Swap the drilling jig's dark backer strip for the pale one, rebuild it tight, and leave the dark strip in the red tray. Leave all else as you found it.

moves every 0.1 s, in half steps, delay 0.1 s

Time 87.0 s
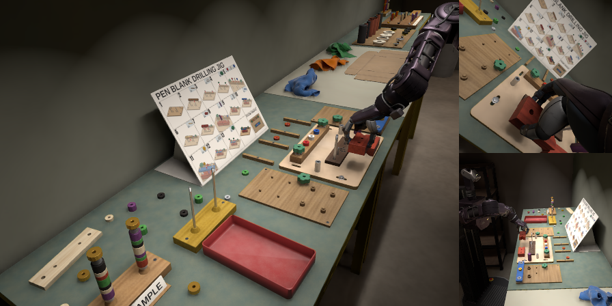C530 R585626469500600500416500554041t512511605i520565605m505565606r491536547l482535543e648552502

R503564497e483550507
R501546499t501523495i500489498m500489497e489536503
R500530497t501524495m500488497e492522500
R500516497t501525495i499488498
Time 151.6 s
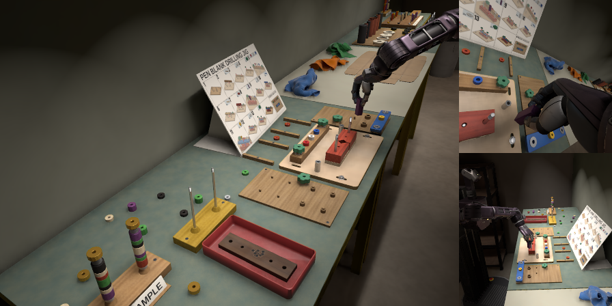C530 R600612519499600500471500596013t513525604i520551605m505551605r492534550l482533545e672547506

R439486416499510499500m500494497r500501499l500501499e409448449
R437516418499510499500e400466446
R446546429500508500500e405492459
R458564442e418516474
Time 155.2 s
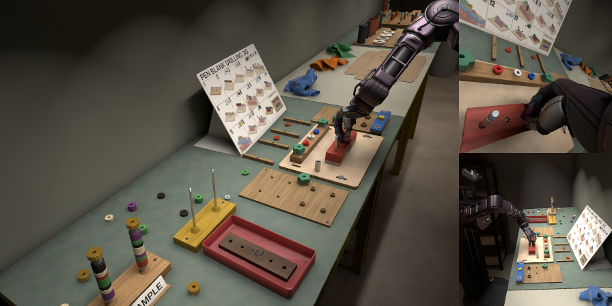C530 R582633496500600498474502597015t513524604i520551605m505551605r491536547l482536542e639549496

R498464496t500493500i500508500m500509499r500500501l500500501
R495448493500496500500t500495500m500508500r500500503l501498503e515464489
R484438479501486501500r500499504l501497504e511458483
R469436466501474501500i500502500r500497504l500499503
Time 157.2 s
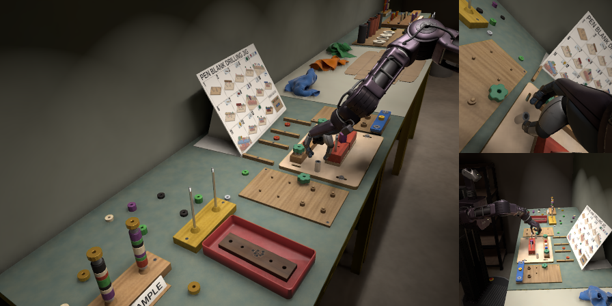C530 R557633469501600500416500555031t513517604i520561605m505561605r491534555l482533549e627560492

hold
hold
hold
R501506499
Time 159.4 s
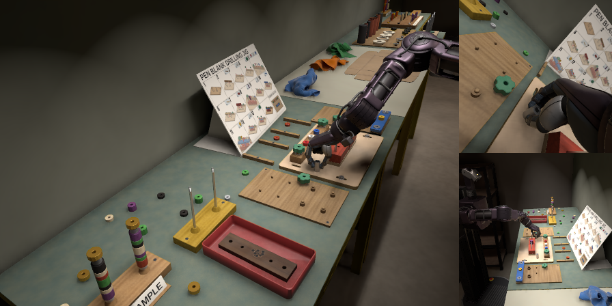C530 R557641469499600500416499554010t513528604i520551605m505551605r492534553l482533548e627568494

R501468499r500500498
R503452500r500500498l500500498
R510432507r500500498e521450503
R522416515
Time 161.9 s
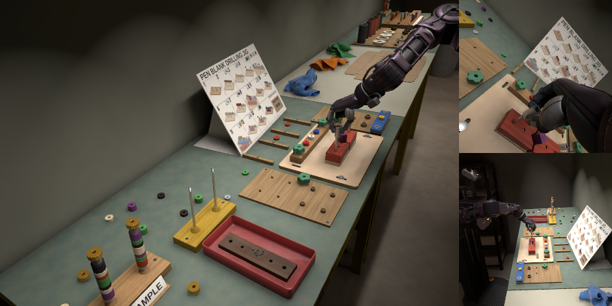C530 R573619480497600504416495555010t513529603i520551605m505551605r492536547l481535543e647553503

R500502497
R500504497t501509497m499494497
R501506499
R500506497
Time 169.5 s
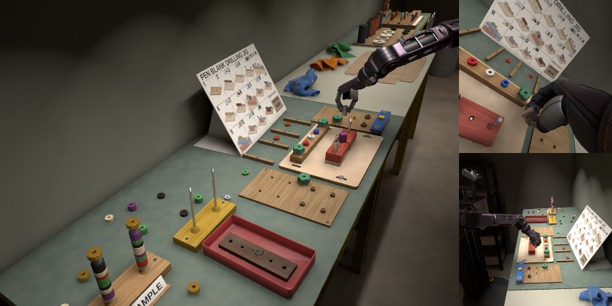C530 R591620522500600500424500564009t513528604i520550605m506549605r492534551l483533546e675557510

R503484440500482500500
R503508459499488499500
R499516477r500501498l500501499
R498512490500498500500
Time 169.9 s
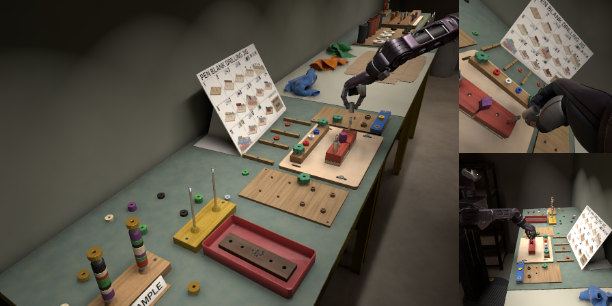C530 R592614510500600500417500555009t513528604i520550605m506549605r491534549l482533544e677554509

hold
hold
hold
R503502500502500504500
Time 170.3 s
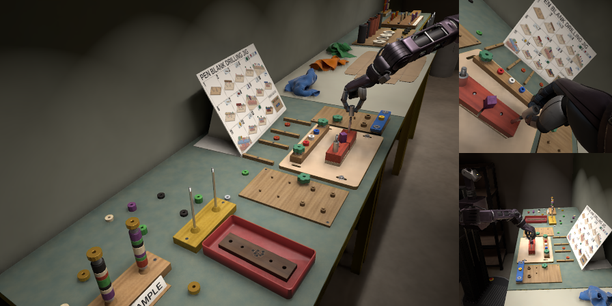C530 R592616509500600500416500555009t513528604i520550605m506549605r492535548l482534543e676554509

R503504500503500508500
R503506500505500507500
R501508499
R499510499
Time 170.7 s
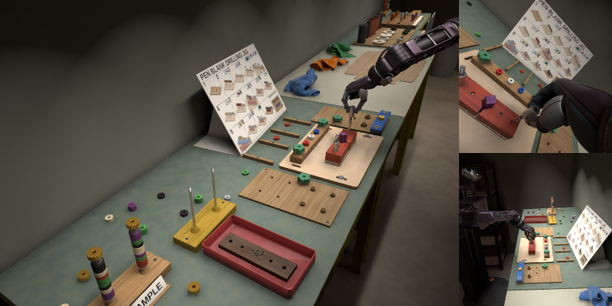C530 R592617510496600502416495555009t513528604i520550605m506549605r492535548l482534543e678556510

R500510497
R500506497
R500504497
hold
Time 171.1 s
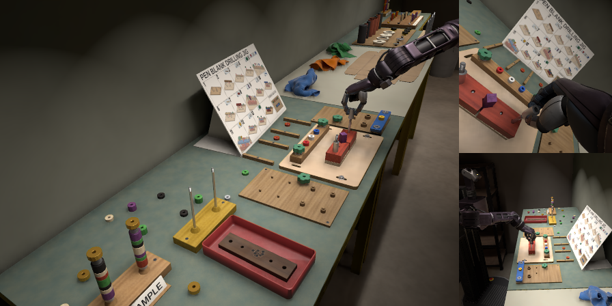C530 R592619510496600502416495555009t513528604i520550605m506549605r492535548l482534543e678557510

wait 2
R500500497
R500502497
R500504497
R500506497
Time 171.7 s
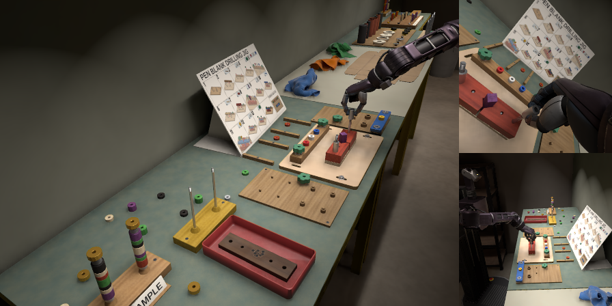C530 R592619510496600502416495555009t513528604i520550605m506549605r492535548l482534543e677557510

R500508497
R500510497
R499510499
R499510499
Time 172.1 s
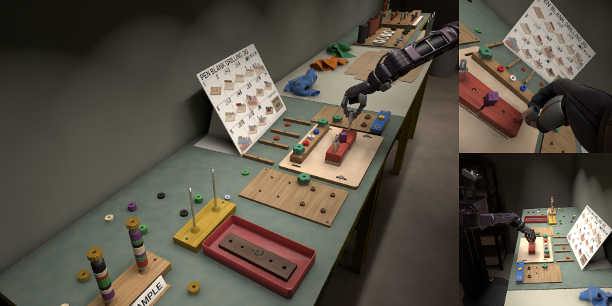C530 R592621510496600502416495555009t513528604i520550605m506549605r492535548l482534543e677559510

R500508497
hold
Rt501510497r500501499l500501500
hold
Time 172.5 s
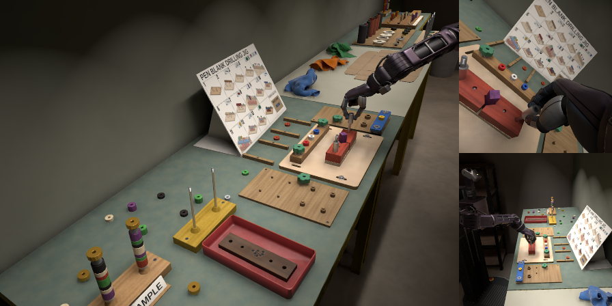C530 R592623510496600502416495555009t513528604i520550605m506549605r492535548l482534543e677560511

hold
R500504497
R500510497
R500522497
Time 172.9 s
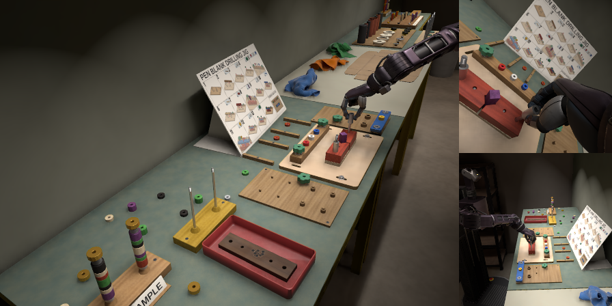C530 R592623510496600502416495555009t513528604i520550605m506549605r492536547l482535543e677560511

R500530497e494514503
R500532497e494514503
R500528497e494516503
R500520497e496510502
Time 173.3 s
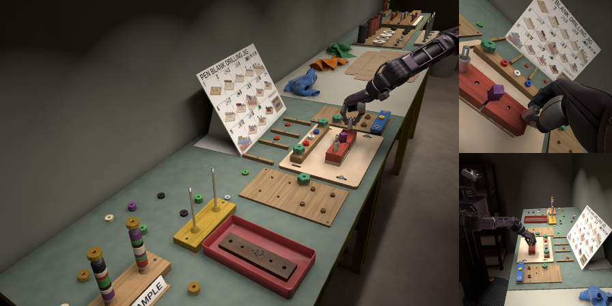C530 R592628510496600502416495555009t513528604i520550605m506549605r492536547l482535543e676562511

R500514497e499508501
hold
hold
hold
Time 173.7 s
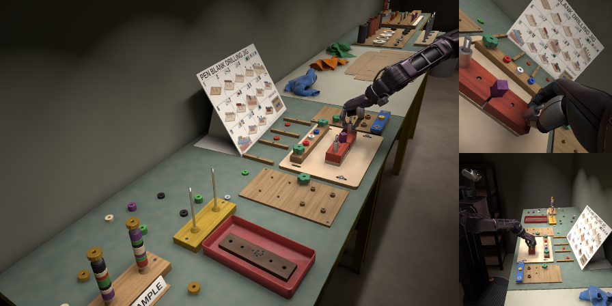C530 R592632510496600502416495555009t513528604i520550605m506549605r492536547l482535543e675564512

Rt500505499i500497499m499497499
R499496499t500499500i500499500m500499500
R499492499t500498500i500502500m500502500
R500484497t500496500i500504500m501504500
R501470499t500490500i500512500m500513500r500500501l500500501
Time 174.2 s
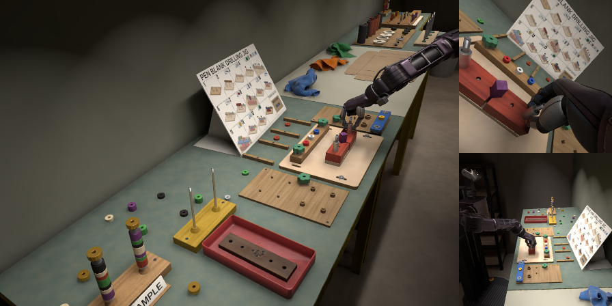C530 R592631510496600502416495555012t513526604i520551606m505550606r492536547l482535543e675564512

R504458501t500481500i500520500m500521500r500497503l500499503
R519458512t500485500i500516500m500517500r500498505l500499502
R537466528r500499503l501499504
R557482544500500497500r500500502l500500503e566492493
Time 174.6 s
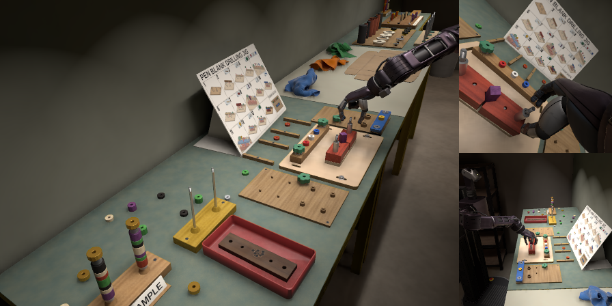C530 R594624511496600502416495555046t512510605i520569606m506569606r492534550l481534545e678560511

R572496558r500500502e576502491
R578508563498500496500e585522491
R582516565r500500502l500500501e582536488
R582524565r500500503l501499502
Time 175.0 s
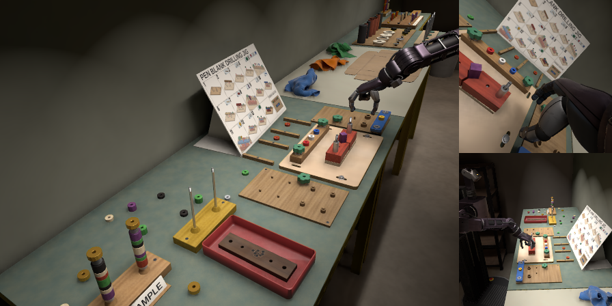C530 R607623522497600502416497555051t512507604i520571606m506571606r492534553l481534548e693561509

R578528563500500497500
R572532558
R564536551500500497500e542534487
R551538542499500499500
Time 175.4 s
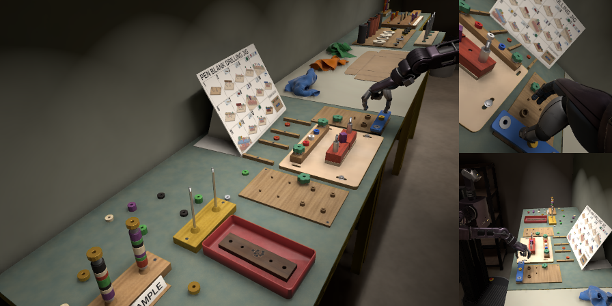C530 R623628535499600501416498554051t512507604i520571606m506571606r492533555l482533550e706568506

R537536531499500499500
R520528516
R509520505
R501510499
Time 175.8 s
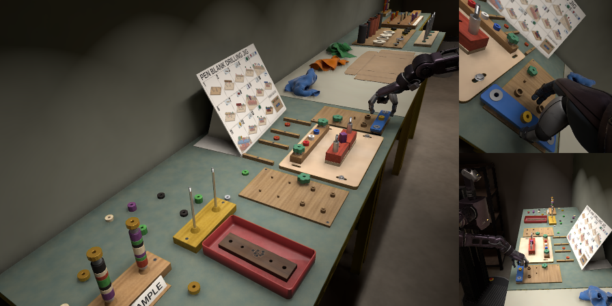C530 R631635542500600500416500554051t512507604i520571606m506571606r492533556l482533550e710573505

hold
hold
hold
R499504499
R500510497
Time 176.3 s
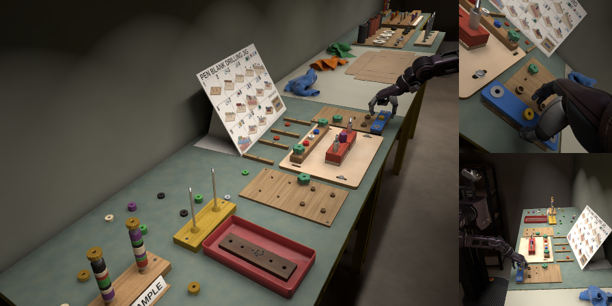C530 R631637542500600500416500554051t512507604i520571606m506571606r492533556l482533550e710573505

R500518497
R500524497500498500500
R499520499
R499514499
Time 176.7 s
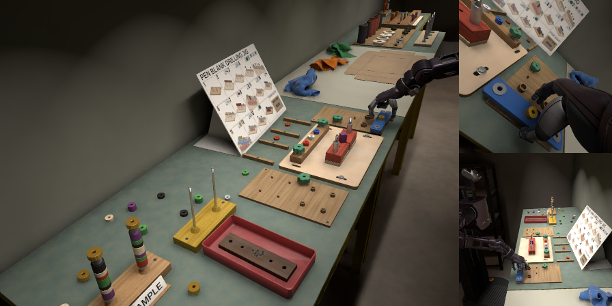C530 R632640542500600500416500554051t512507604i520571606m506571605r492533556l482533550e710574505

R497506497
hold
R500500497
hold
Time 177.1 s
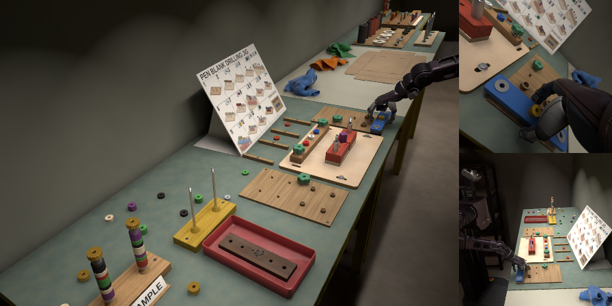C530 R631642542500600500416500554051t512507604i520571606m506571605r492533556l482533550e709575506

hold
Rt500512500i500489500m499488500
hold
Rt500511500i500489500m500492500
Rt501500500m500500499
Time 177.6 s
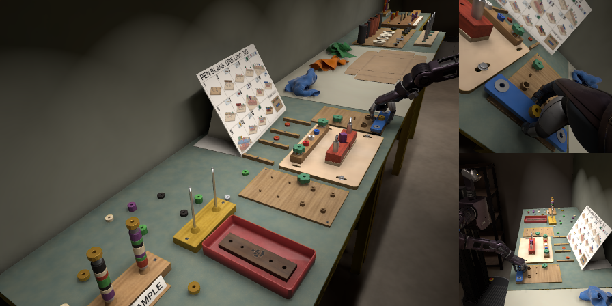C530 R631642542500600500416500554036t512515605i520564606m505563606r492533556l482533550e709575506

Rt501507499i499495499m500495498r500500499l500500499
Rt501516496i499492498m500491497r500500498l500500498
Rt502523494i498489497m500489497r500500497
Rl501500498
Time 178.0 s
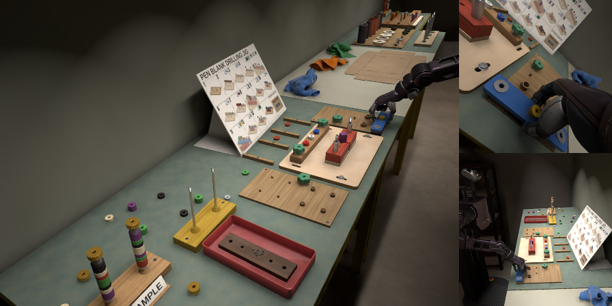C530 R631642542500600500416500554032t512516604i520561606m505561605r492533554l482533549e709575506

R499494499t502523494i499488497m499488497r500500498l501501498
R499486499r500500498
R497472494i499488497r500500498l500500498
R491456489
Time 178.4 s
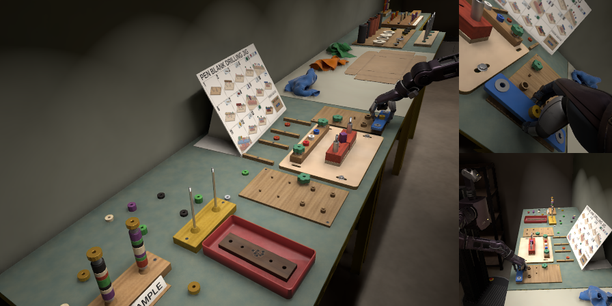C530 R631642542500600500416500554032t512516604i520561606m505561605r492533552l483534547e709575506

R478442477r500500498l500500498
R462432465
R447432448
R435436438r500501498l500501498e462464511
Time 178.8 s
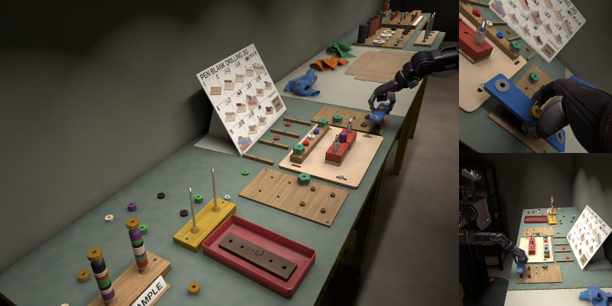C530 R628632538500600500416500554032t512516605i520560605m505561605r492533550l482534545e709572505

R429446432
R426454429
R423460424
R422464423r499501499l500501500
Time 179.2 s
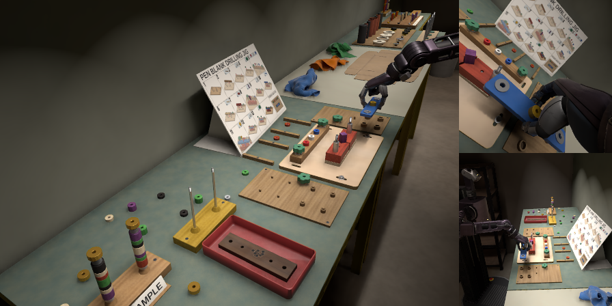C530 R612620524500600500416500554032t512516605i520560605m505560605r492534548l482535543e700565508

R420472421e415466509
R419480423e407466504
R420486424
R425492425
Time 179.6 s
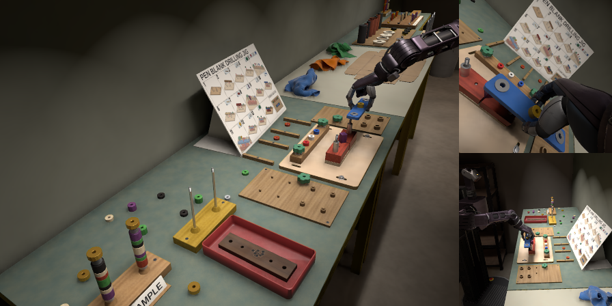C530 R596615508500600500416500554032t512516605i520560605m505560605r491535547l482535543e683558510

R436502436
R448512447
R464518462
R481518480e472502496
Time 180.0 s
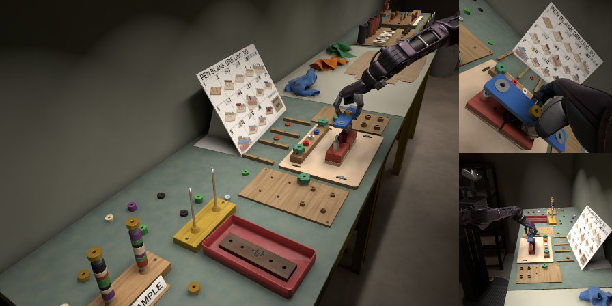C530 R584616497500600500416500554032t513516605i520560605m505560605r491535547l482535543e667557509

R494512492
hold
R500500497
hold
hold
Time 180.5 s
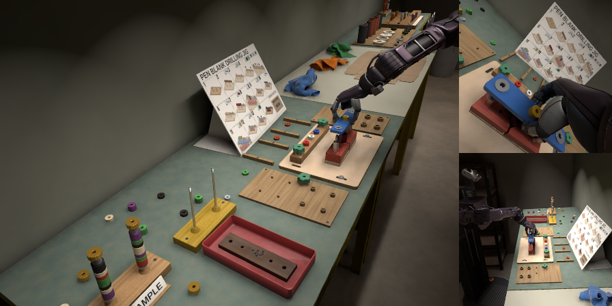C530 R582618495500600500416500554032t513516605i520560605m505560605r491535547l482535543e663557509

R500500497501502499500
R500502497506502497500
R498504496506500497500
R498504496506500497500
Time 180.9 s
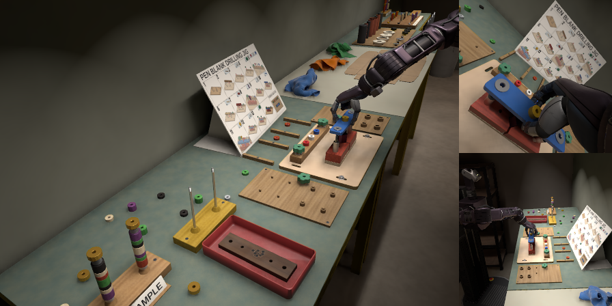C530 R582619495501600502416500554032t513516605i520560605m505560605r491535547l482535543e662557509

R500504497504500498500
R500506497
R501506496
R501506496
